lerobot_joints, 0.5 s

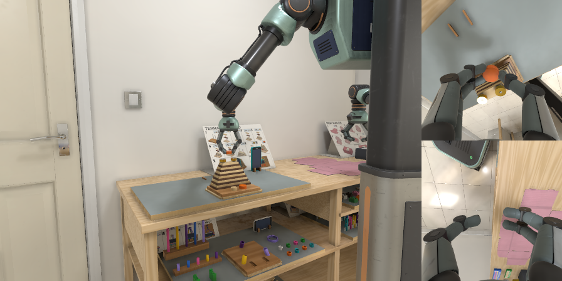R joints 4 -2 111 -2 -115 -31, 422 -230 191, 0 0 -100, 87 50 0, 35, tips 0 -26 130, 12 26 131, -12 25 131. L joints -8 40 110 39 -97 91, 382 394 171, 1 0 -100, -20 -98 -1, 19, tips 0 19 145, 12 -17 146, -12 -18 146. Torso joints 870. Base. Camera -700 544 326, 99 -6 -10, -7 -100 -2
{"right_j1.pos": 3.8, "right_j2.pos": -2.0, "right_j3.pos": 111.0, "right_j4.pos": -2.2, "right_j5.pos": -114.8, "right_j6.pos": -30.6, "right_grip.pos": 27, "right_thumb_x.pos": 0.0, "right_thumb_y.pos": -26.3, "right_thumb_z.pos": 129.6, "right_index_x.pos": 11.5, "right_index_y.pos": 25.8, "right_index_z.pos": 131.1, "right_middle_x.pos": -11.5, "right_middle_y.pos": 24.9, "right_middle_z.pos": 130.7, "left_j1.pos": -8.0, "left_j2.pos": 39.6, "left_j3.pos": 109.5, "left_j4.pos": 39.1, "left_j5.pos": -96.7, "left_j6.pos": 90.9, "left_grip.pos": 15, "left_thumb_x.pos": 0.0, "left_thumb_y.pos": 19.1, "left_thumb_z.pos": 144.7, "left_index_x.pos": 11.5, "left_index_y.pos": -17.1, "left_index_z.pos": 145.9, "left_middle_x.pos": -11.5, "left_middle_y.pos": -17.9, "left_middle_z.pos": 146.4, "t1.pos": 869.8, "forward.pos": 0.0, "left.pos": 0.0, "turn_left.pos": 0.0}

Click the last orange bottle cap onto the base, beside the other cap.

{"right_j1.pos": 4.0, "right_j2.pos": -1.9, "right_j3.pos": 110.6, "right_j4.pos": -2.1, "right_j5.pos": -114.7, "right_j6.pos": -30.5, "right_grip.pos": 27, "right_thumb_x.pos": 0.0, "right_thumb_y.pos": -26.2, "right_thumb_z.pos": 129.6, "right_index_x.pos": 11.5, "right_index_y.pos": 25.3, "right_index_z.pos": 131.0, "right_middle_x.pos": -11.5, "right_middle_y.pos": 24.9, "right_middle_z.pos": 130.6, "left_j1.pos": -33.1, "left_j2.pos": 63.0, "left_j3.pos": 124.3, "left_j4.pos": 49.8, "left_j5.pos": -76.4, "left_j6.pos": 137.4, "left_grip.pos": 4, "left_thumb_x.pos": 0.0, "left_thumb_y.pos": -7.5, "left_thumb_z.pos": 131.8, "left_index_x.pos": 11.5, "left_index_y.pos": 2.8, "left_index_z.pos": 137.9, "left_middle_x.pos": -11.5, "left_middle_y.pos": 4.2, "left_middle_z.pos": 137.3, "t1.pos": 869.8, "forward.pos": 0.0, "left.pos": 0.0, "turn_left.pos": 0.0}
